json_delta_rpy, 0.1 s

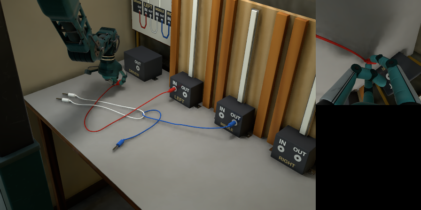R 465 291 851, 44 20 -87, 80 35 49, 22, tips 0 30 106, 12 7 153, -12 7 153. Base. Camera -310 -824 1638, 56 61 -56, 74 -67 1

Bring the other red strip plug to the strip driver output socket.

{"arm": {"position": {"x": -0.1, "y": 0.0, "z": 9.6}, "grip": 0.05}}
